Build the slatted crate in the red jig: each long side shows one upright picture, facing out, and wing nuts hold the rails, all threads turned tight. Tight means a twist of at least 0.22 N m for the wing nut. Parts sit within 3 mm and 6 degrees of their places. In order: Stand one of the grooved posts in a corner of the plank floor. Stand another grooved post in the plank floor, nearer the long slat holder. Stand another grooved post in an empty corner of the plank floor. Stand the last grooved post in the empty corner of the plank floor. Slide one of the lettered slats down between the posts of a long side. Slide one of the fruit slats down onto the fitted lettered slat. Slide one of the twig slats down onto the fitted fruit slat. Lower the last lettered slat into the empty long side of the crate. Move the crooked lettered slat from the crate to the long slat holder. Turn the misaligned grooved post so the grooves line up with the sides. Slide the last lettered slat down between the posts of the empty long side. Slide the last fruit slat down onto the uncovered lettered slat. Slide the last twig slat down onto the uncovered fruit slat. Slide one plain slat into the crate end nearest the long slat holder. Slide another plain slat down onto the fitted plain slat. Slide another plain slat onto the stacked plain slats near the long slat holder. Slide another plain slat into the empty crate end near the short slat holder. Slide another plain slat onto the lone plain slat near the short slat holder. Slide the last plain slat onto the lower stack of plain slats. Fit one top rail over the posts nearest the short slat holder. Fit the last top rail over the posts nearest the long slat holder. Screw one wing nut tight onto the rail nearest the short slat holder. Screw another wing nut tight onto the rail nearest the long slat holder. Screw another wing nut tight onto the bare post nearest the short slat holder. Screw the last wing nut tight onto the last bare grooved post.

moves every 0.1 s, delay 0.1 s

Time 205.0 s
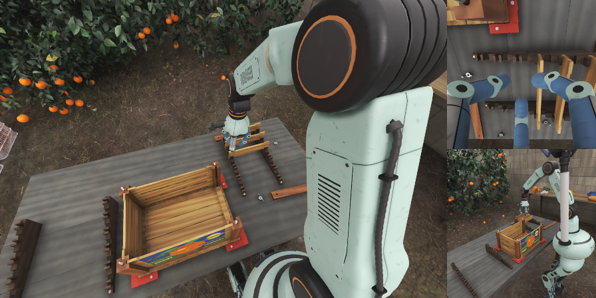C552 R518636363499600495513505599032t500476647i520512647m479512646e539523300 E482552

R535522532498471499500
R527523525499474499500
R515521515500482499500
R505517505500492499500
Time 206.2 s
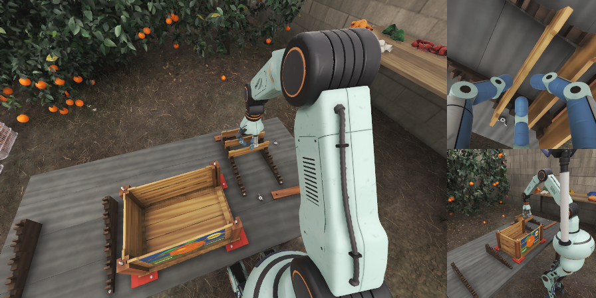C552 R532654376502600493468507594024t500481647i517510647m482510646e541535315 E482552

R500515500t500505500m504498500
R500513500t500505500i495498500m504498500
R500507500t500505500i495497500m504497500
R500502500t500505500i495497500m504497500
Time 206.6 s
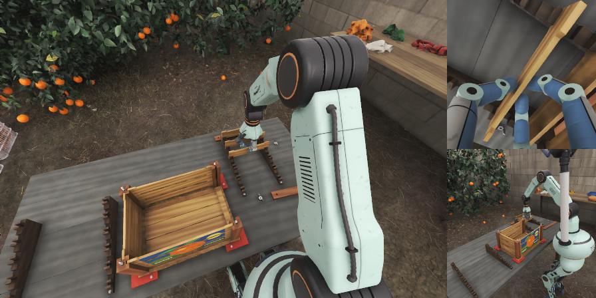C552 R532659376502600493468507594015t500486647i513508647m486508646e541537317 E482552

Rt500501500i495497500m504497500
Ri500499499m505497500
Rm505497500
Rm505497499
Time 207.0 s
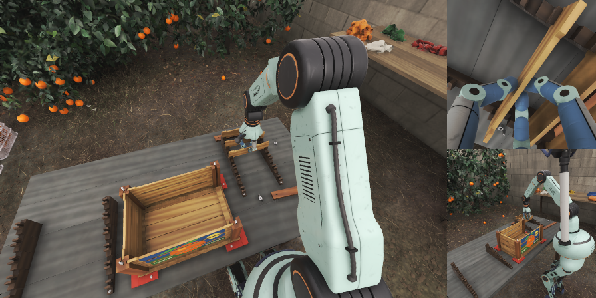C552 R532659376502600493468507595009t500486647i510507647m490506647e541537317 E482552

Rt500501499m506496499
Rt500504498i497498498m504496497
R500498500t500510496i490494495m509493494
R500487500500498500500t500515493i485491491m514490489
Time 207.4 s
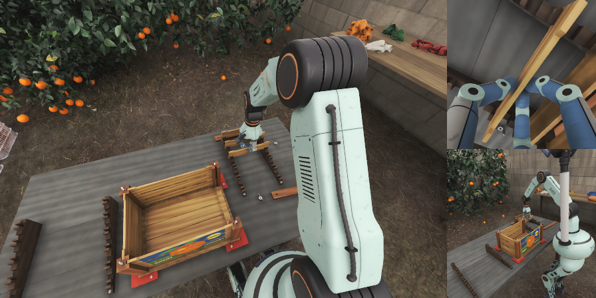C552 R532659376502600493468507594006t500486647i509506645m494505646e541537317 E482552

R498474496500494500500t500515492m514490489
R490467480500483500500
R482467462501471500500t500514493i487491492m514490490
R477469451501466500500
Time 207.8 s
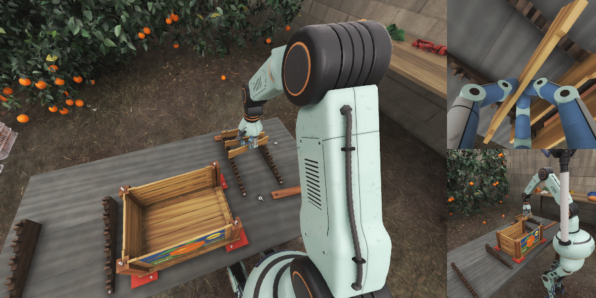C552 R529648370503600494451506587003t500488646i507505645m495505646e540531311 E482552

R476472447500466500500
R475472446499465500500
R475472446499465500500
R474472446499465500500
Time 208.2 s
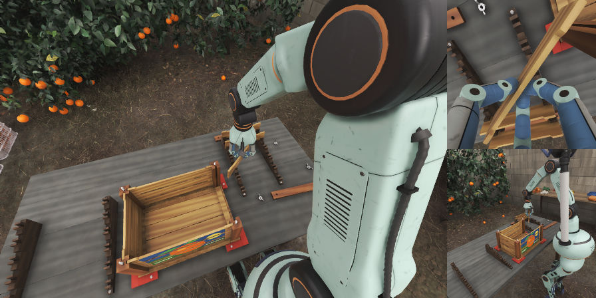C552 R518634344505600498411505546003t500488647i507505645m495505646e539514285 E482552

R474473446499466500500
R475473446499466499500
R476474448499466499500
R479482455499468499500
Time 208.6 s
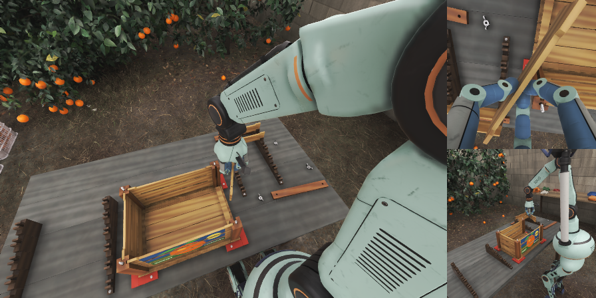C552 R508623322507600501400507496003t500488647i507505645m495505646e545508266 E482552

R483492465498473499500
R490505481498482499500
R496515494499492500500
R499518499
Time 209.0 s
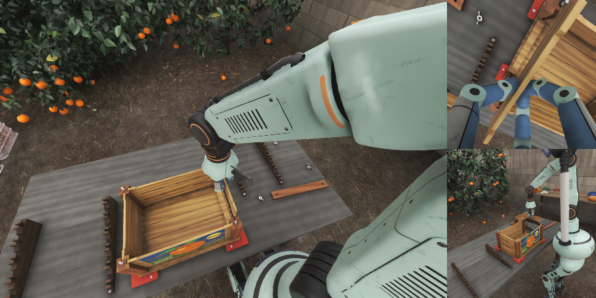C552 R503624312507600502405508468003t500488647i507505645m495505646e547507263 E482552

R500515500
R500509500
hold
hold
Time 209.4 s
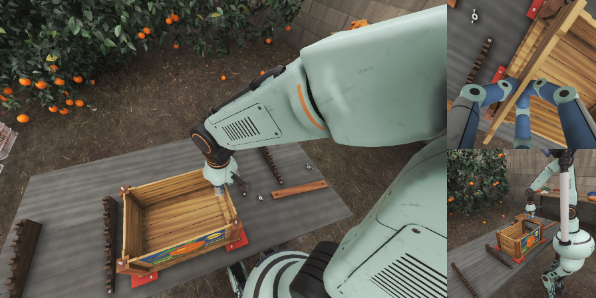C552 R503628312507600502405507468003t500488647i507505645m495505646e545508265 E482552

hold
R501501500499500499500
R501502501499500498500
hold
R500501500500500499500
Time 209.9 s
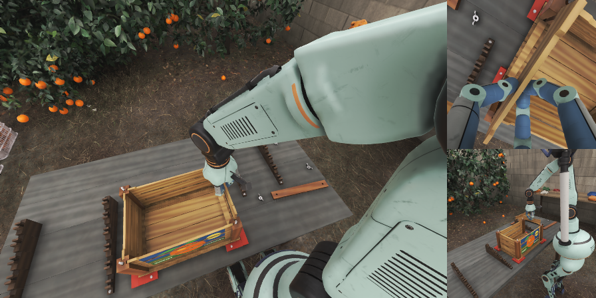C552 R503628312509600501406509468003t500488647i507505645m495505646e544508266 E482552

R500503499
R500506500
R500507500
R500506500
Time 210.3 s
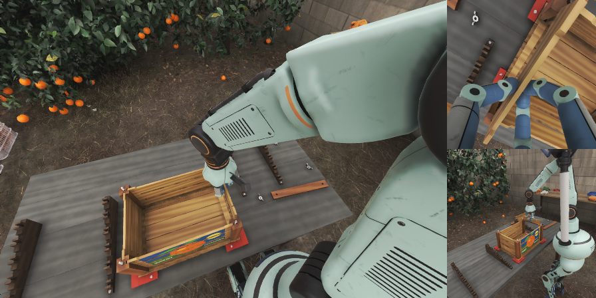C552 R503630312509600501406509468003t500488647i507505645m495505646e543508267 E482552

R500504500
hold
hold
hold
R500511500
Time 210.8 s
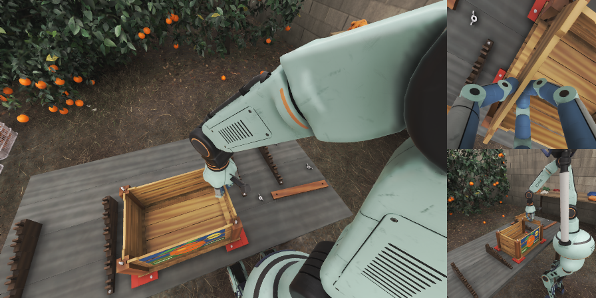C552 R503632312509600501406509468003t500488647i507505645m495505646e542508268 E482552

R500522500
R500530500
R500533500
R500535500
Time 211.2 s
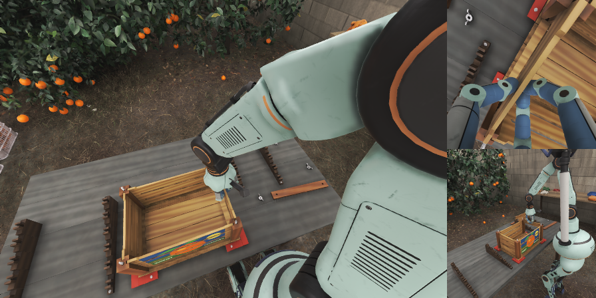C552 R504642312509600501406509468003t500488647i507505645m495505646e535511275 E482552

R500535500
R500534499
R500534500
R500529500
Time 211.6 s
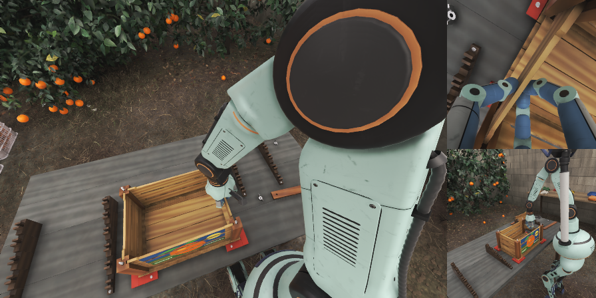C552 R504655312509600501406509468003t500488647i507505645m495505646e528516283 E482552

R500522500
R500516500
R500512500
R500506500
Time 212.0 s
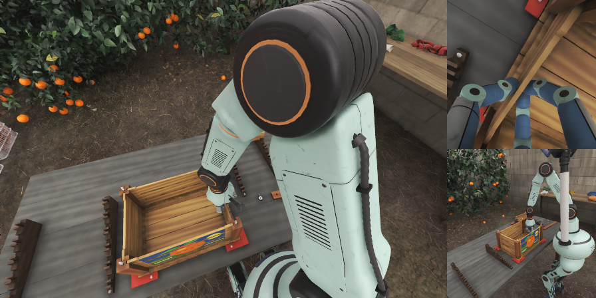C552 R504666312509600501406509468003t500488647i507505645m495505646e521523291 E482552

hold
R500500500
hold
Rt500510495i491493494m510492493
Rt500504498i497498498m504497498
Rt500499500i501501500m499501500
Rt500497500i503502500m497502500
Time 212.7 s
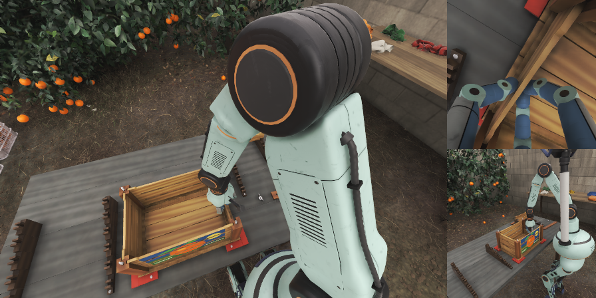C552 R504667312509600501406509468005t500486647i507506645m495506646e521523292 E482552

Rt500496500i504502500m496502500
Ri503501500
Rm497501500
Rt500500499i502501501m495501500
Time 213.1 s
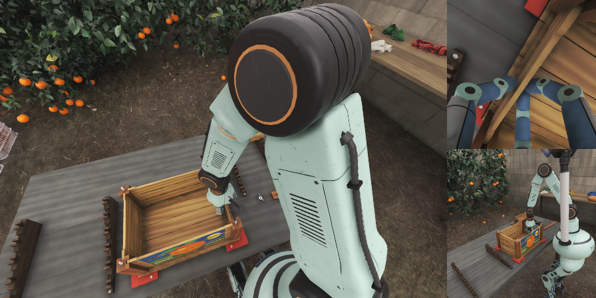C552 R504667312509600501406509468012t500483647i510507645m491508646e521523292 E482552

Rt500501500i503501501
Rm496501501
hold
Ri502500501
Rm499500500
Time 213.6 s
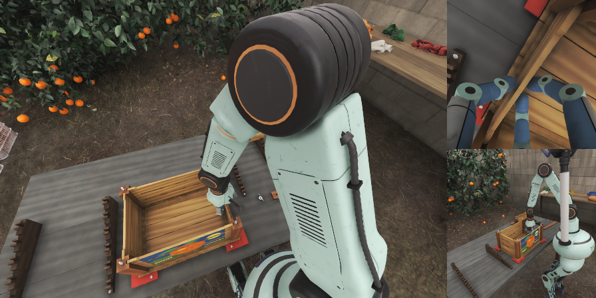C552 R504667312509600501406509468016t500484647i513508646m486509647e521523292 E482552

R500498500t500494500i506503501m495502500
R500488500t500492500i507504500m493503500
R500476500500501500500
R501462500500508500500
R501452501501516501500
